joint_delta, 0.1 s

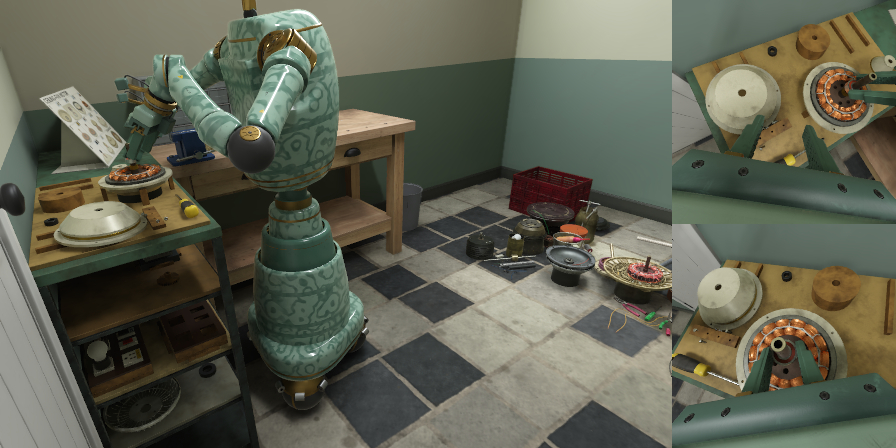R joints 62 36 -70 132 64 -100 -96, 448 -59 952, 56 32 -76, 51 -86 1, 33. L joints 54 44 -44 137 91 -111 -109, 434 132 1004, 46 -34 -82, -59 -80 0, 54. Torso joints 312. Base. Camera 487 1223 1237, -42 -80 -42, -87 49 -5

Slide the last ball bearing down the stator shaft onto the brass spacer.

R483499489479481522483467 L503499500498502499500500 T499 B500500500
